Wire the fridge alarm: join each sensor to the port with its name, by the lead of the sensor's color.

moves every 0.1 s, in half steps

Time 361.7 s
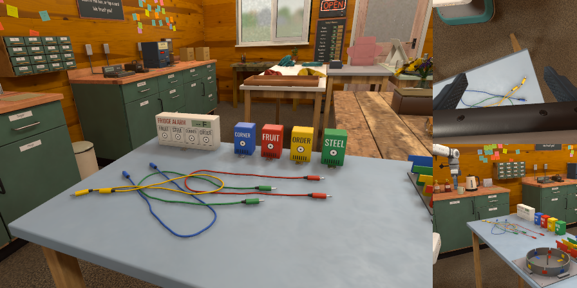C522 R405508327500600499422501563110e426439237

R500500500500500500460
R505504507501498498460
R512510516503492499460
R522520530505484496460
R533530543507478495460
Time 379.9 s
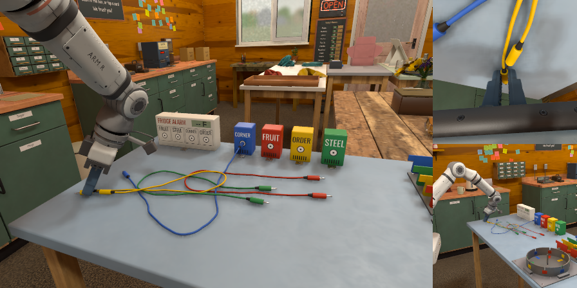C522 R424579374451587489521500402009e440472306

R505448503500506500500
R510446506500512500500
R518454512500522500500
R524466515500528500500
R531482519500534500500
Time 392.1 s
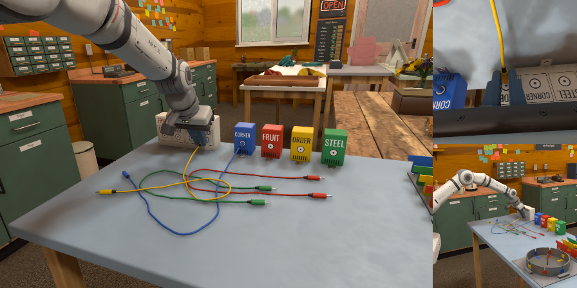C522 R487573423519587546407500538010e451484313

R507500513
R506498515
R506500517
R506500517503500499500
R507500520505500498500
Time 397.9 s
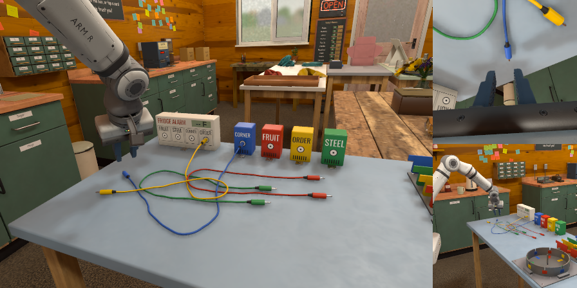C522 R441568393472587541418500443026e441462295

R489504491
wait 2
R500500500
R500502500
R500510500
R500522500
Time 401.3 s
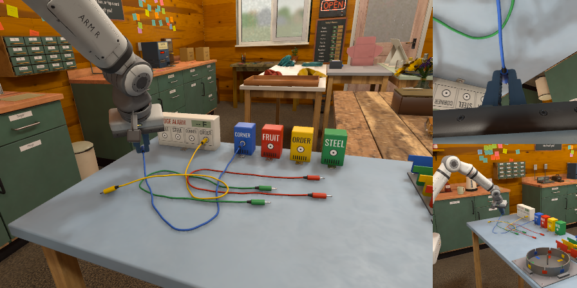C522 R452567401488586549403500476009e442463296

R544500529500540500500
R545500527500542500500
R545500527500542500500
R544502531500542500500
R547506540500540500500
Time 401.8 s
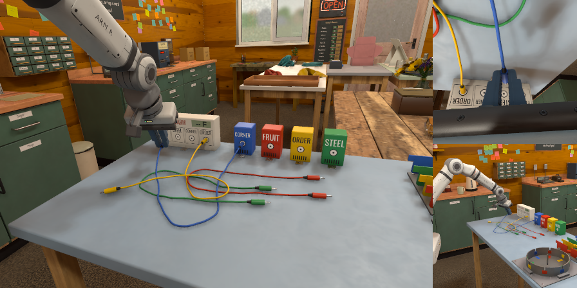C522 R463567409506587550401500512009e442467300

R548512549500540500500
R547518560500536500500
R540524563500530500500
R530522553503520499500
R520516538503512499500
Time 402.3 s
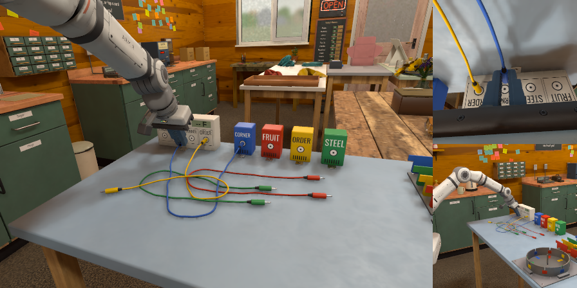C522 R473572423518587547407500536009e445481312

R509506521
hold
hold
hold
hold
R506500506
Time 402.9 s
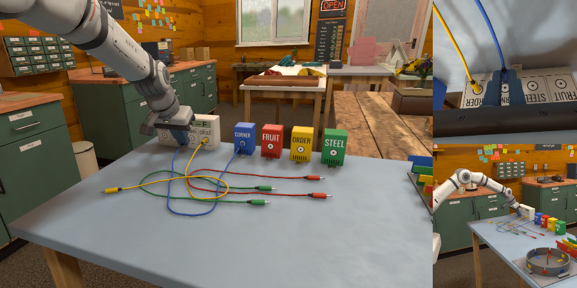C522 R474573425519586547407500538009e445483314

R509500512
R510500515
R507498513
R505496512
R507500513
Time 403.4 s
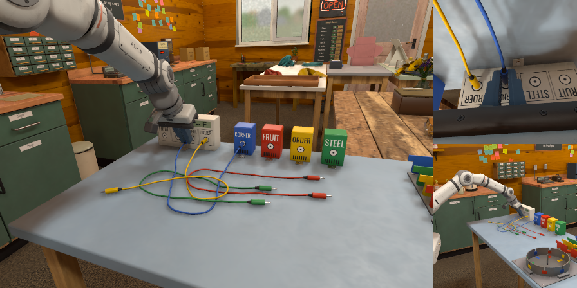C522 R476573428519586547407500537009e446487316

R507500516503500499500
R506498517
R507498520504500497500
R510498524
R511496526506500497500
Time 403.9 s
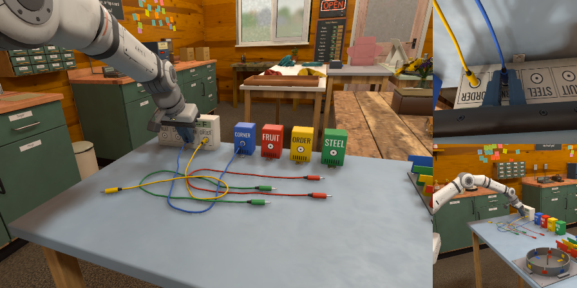C522 R477573431519587546407500538009e447491318

R511496529508500498500
R512496532
hold
hold
R506498515505500498500
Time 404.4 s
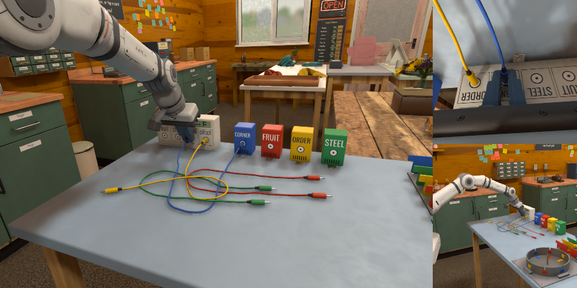C522 R477573431519587545407500538009e447492319

R500500500503500499500
R497500496500500500500
hold
hold
R499500497500500500517
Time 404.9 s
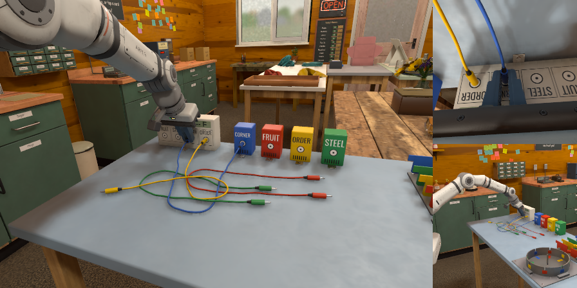C522 R477573431519587546407500538009e447490318

hold
hold
hold
R499498497
R494486490
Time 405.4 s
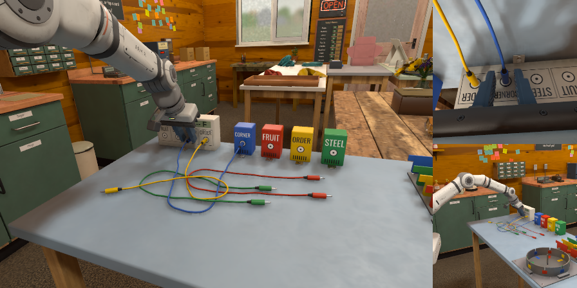C522 R477573430519587546407500538026e447490318

R494474478
R500462463500506500500
R515460453500514500500
R538468448500524500500
R559480448500532500500
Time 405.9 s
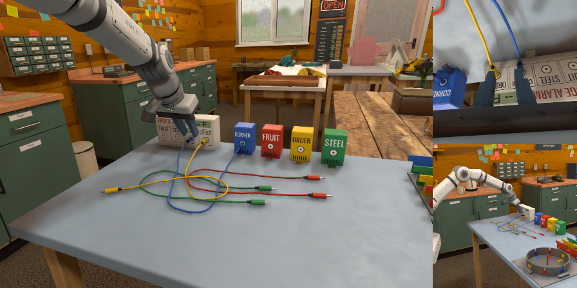C522 R481564419524587543413500549026e446479311

R575492452499536502500
R579498457500538500500
R583500457500540500500
R582502456500542500500
R583500454500540500500
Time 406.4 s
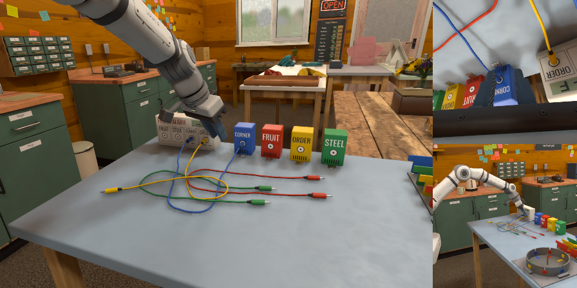C522 R502564408537587532435500576026e452477307

R583500454500540500500
R582500456500540500500
R580502455500540500500
R580502455500540500500
R581500453499540497500
